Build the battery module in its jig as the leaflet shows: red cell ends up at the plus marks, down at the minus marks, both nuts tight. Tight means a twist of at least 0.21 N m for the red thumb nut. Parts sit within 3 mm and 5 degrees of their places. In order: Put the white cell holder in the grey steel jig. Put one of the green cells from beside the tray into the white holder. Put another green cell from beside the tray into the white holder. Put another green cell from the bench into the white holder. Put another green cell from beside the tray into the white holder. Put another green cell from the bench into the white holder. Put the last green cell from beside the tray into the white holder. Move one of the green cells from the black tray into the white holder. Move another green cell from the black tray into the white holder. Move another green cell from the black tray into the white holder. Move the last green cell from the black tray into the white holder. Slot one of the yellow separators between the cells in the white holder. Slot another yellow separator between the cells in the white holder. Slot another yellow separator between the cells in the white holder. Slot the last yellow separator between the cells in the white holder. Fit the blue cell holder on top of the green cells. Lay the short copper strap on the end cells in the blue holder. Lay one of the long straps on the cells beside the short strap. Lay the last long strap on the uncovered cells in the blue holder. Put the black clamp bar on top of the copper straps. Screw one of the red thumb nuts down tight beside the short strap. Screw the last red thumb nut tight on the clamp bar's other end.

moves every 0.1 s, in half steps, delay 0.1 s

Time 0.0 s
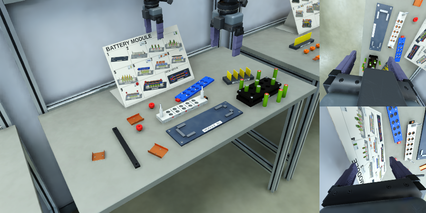C536 R483617557500600500554500416094e513497603 L548602470500600500445500584094e571479421

hold
B499501503
B495504513
B489508525
B484512537
B479515548
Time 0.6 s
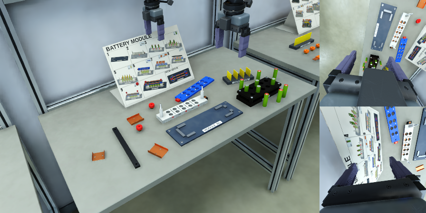C536 R485617549500600500559500419094e512497598 L554602466500600500441500581094e577479419

B475517557
B472519565
B470521570
B468522573
B468522574
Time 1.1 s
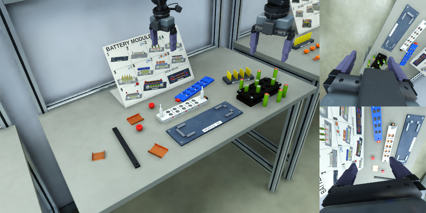C536 R496617516500600500577500436094e511497571 L584602451500600500423500564094e615479412

B468521573
B470520570
B472519565
B475517558
B479515549
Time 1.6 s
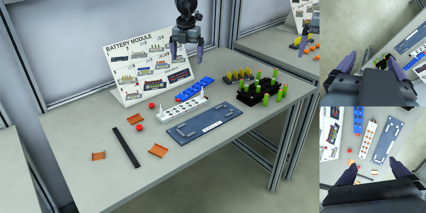C536 R519617483500600500591500459094e517497540 L620602444500600500409500541094e661479415

B484512539
B489508527
B494505515
hold
hold
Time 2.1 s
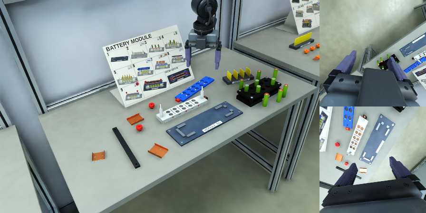C536 R530617472500600500595500469094e524497525 L636602445500600500405500531094e683479421

hold
hold
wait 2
R496500502500498500500
R493498504501494502500
R487498506501492502500
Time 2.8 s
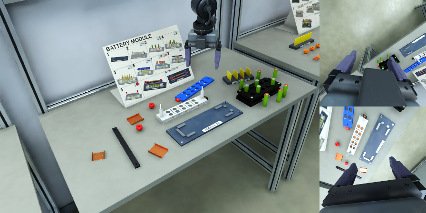C536 R529617472500600500595500469094e524497526 L635602444500600500405500531094e683479421

R483496511499488503500e501496511
R478496513499484503500e501496515
R474496515502480504500e501494515
R472496520502476504500e502494517
R469494522500472504500e503492523
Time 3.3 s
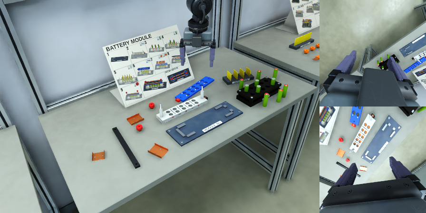C536 R524616475497600500598503483094e524496529 L635602444500600500405500531094e683479421

R468496525502470504500e502496526
R469496527502468504500e503498528
R468498529502464504500e503500528
R469500531504460503500e503502528
R471502532504458503500e503502530
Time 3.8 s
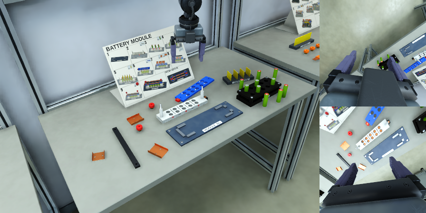C536 R515615482494600500599506513094e524495536 L635602445500600500405500531094e683479421

R476506532504456503500e503508530
R479508530503454501500e503512530
R482512531504452500500e503512523
R486514529504450500500e503516523
R491516527504448498500e503516525
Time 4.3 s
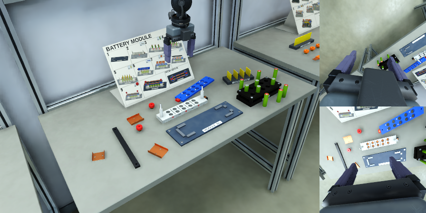C536 R509617491493600500584506554094e525497544 L635602445500600500405500531094e683479421

R494518523504448498500e503518519
R498520519504448498500e502522517
R501522515503446496500e502522517
R504522512503446496500e501522511
R505522511501446497500e501520506
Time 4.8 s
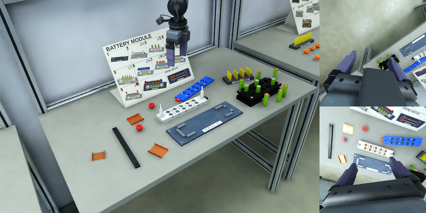C536 R507622497495600500546502589094e526502549 L635602444500600500405500531094e683479421

R508522507501448497500e501520511
R508520503501450497500e499524503
R506520499501450497500e497518499
R507520501501452497500e499516498
R508516498502456499500e499514498 Le502502499
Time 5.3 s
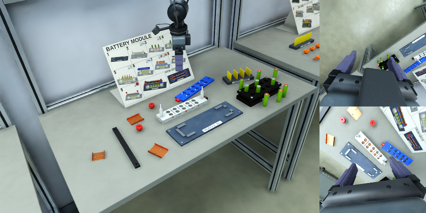C536 R509628498498600500498500600094e526508551 L635602444500600500405500531094e683479421

R507512496500460500500e499512498
R504512496499464498500
R506512499501468497500
R503508496500472500500
R503506496500478500500
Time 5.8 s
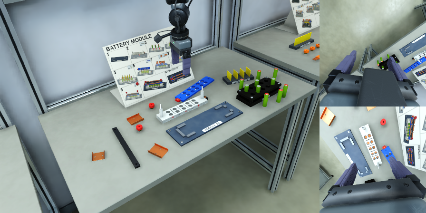C536 R511632498500600500461500592094e526511550 L635602445500600500405500531094e683479421

R502506499500482500500
R501504497500488500500
R502502499500494500500
hold
R500500500
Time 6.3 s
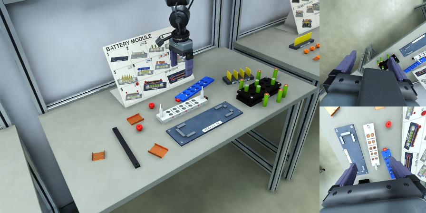C536 R511633497500600500447500585094e526513549 L635602444500600500405500531094e683479421

hold
hold
R500518500500498500476
R500542500
R500568500
R498586501
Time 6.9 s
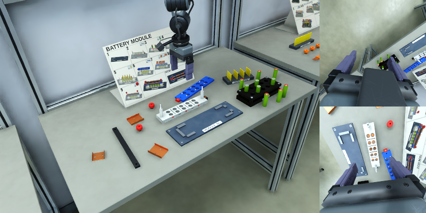C536 R511640497500600500446500584086e525515548 L635602444500600500405500531094e683479421

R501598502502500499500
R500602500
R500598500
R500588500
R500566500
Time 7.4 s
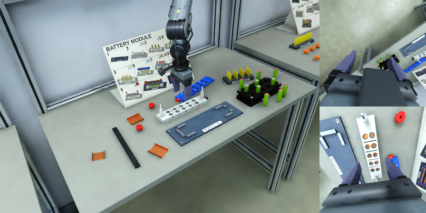C536 R511667497501600501446500584070e527535538 L635602444500600500405500531094e683479421

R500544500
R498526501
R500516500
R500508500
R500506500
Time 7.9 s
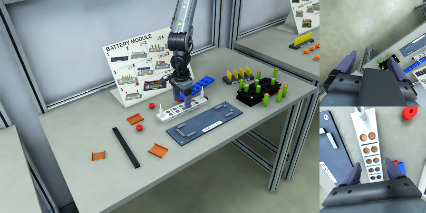C536 R511677497500600500446500584070e530545534 L635602444500600500405500531094e683479421

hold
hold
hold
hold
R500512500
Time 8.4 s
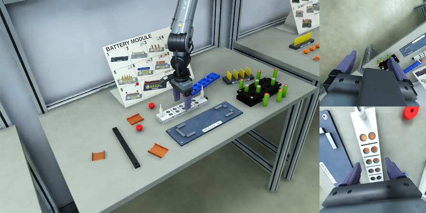C536 R511677497500600500446500584070e531545534 L635602444500600500405500531094e683479421

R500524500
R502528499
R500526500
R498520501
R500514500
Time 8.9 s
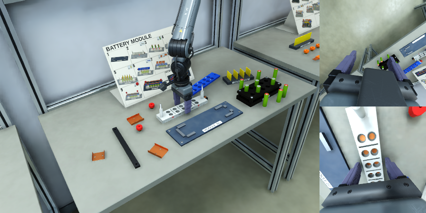C536 R511683497501600501446500584070e533550531 L635602444500600500405500531094e683479421

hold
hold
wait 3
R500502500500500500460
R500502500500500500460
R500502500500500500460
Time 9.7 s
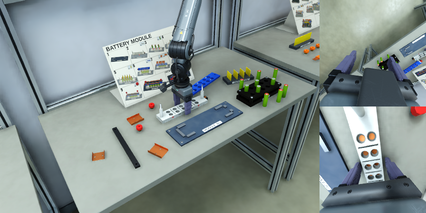C536 R511685497500600500446500584070e534552530 L635602444500600500405500531094e683479421

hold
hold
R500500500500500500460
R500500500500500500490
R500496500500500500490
